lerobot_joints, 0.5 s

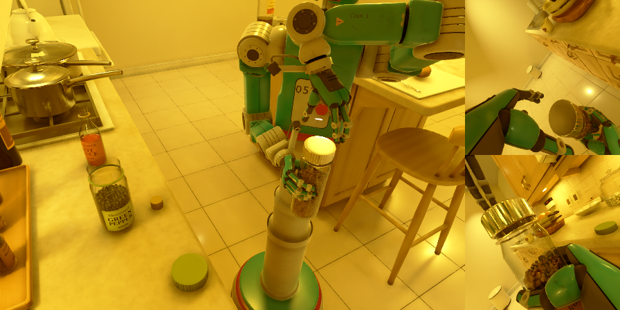R joints -10 1 -24 125 23 -24 61, 314 37 87, 35 94 -3, 94 -35 6, 40, tips 11 2 82, 12 54 83, -1 49 84, -9 52 81, -19 55 72. L joints 124 12 -95 105 94 -112 136, 309 23 202, 0 0 -100, -64 -76 0, 63, tips 10 8 81, 16 -69 82, 4 -70 83, -7 -27 44, -15 -25 40. Torso joints 400. Camera 777 2 463, -78 -22 -59, -29 96 2
{"right_j1.pos": -9.9, "right_j2.pos": 1.1, "right_j3.pos": -24.2, "right_j4.pos": 124.8, "right_j5.pos": 22.7, "right_j6.pos": -23.6, "right_j7.pos": 60.7, "right_grip.pos": 64, "right_thumb_x.pos": 10.6, "right_thumb_y.pos": 1.6, "right_thumb_z.pos": 81.5, "right_index_x.pos": 12.2, "right_index_y.pos": 54.5, "right_index_z.pos": 82.7, "right_middle_x.pos": -1.4, "right_middle_y.pos": 49.3, "right_middle_z.pos": 84.4, "right_ring_x.pos": -9.2, "right_ring_y.pos": 51.5, "right_ring_z.pos": 80.9, "right_little_x.pos": -19.1, "right_little_y.pos": 54.8, "right_little_z.pos": 71.9, "left_j1.pos": 124.0, "left_j2.pos": 11.9, "left_j3.pos": -95.1, "left_j4.pos": 104.8, "left_j5.pos": 94.4, "left_j6.pos": -112.1, "left_j7.pos": 136.2, "left_grip.pos": 100, "left_thumb_x.pos": 10.0, "left_thumb_y.pos": 7.8, "left_thumb_z.pos": 81.3, "left_index_x.pos": 15.6, "left_index_y.pos": -69.3, "left_index_z.pos": 82.2, "left_middle_x.pos": 3.8, "left_middle_y.pos": -69.7, "left_middle_z.pos": 82.7, "left_ring_x.pos": -6.6, "left_ring_y.pos": -26.8, "left_ring_z.pos": 43.7, "left_little_x.pos": -14.5, "left_little_y.pos": -25.3, "left_little_z.pos": 39.7, "t1.pos": 399.8}

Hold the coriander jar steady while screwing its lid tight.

{"right_j1.pos": -9.9, "right_j2.pos": 1.1, "right_j3.pos": -24.2, "right_j4.pos": 124.7, "right_j5.pos": 22.7, "right_j6.pos": -23.5, "right_j7.pos": 60.7, "right_grip.pos": 41, "right_thumb_x.pos": 10.5, "right_thumb_y.pos": 38.6, "right_thumb_z.pos": 74.5, "right_index_x.pos": 12.6, "right_index_y.pos": 36.2, "right_index_z.pos": 80.3, "right_middle_x.pos": 3.3, "right_middle_y.pos": 26.8, "right_middle_z.pos": 74.6, "right_ring_x.pos": -8.1, "right_ring_y.pos": 45.9, "right_ring_z.pos": 80.3, "right_little_x.pos": -17.7, "right_little_y.pos": 49.6, "right_little_z.pos": 72.5, "left_j1.pos": 124.1, "left_j2.pos": 9.9, "left_j3.pos": -104.1, "left_j4.pos": 107.9, "left_j5.pos": 93.7, "left_j6.pos": -103.1, "left_j7.pos": 140.9, "left_grip.pos": 100, "left_thumb_x.pos": 10.0, "left_thumb_y.pos": 7.6, "left_thumb_z.pos": 81.3, "left_index_x.pos": 16.1, "left_index_y.pos": -69.4, "left_index_z.pos": 82.1, "left_middle_x.pos": 3.6, "left_middle_y.pos": -69.7, "left_middle_z.pos": 82.7, "left_ring_x.pos": -6.6, "left_ring_y.pos": -26.8, "left_ring_z.pos": 43.6, "left_little_x.pos": -14.3, "left_little_y.pos": -25.2, "left_little_z.pos": 40.5, "t1.pos": 400.8}
